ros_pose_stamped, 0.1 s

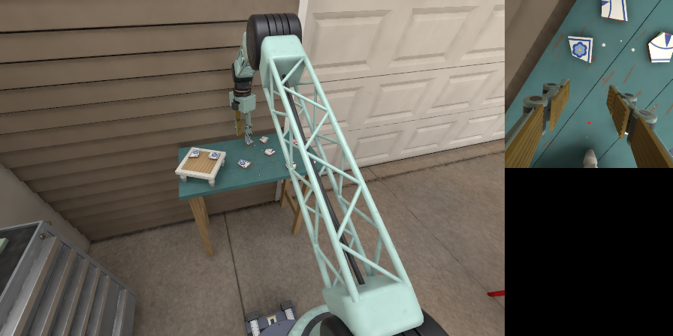R 1039 -16 112, -1 1 -100, -88 -47 0, 61. Camera 60 189 800, 70 -18 -69, -26 -97 0
pose: {position: {x: 1.0392, y: -0.0156, z: 0.1119}, orientation: {x: -0.858, y: 0.513, z: 0.009, w: 0.002}}
gripper: {position: 0.0611}

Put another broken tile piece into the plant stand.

pose: {position: {x: 1.0563, y: -0.0754, z: 0.0963}, orientation: {x: -0.896, y: 0.444, z: -0.001, w: 0.000}}
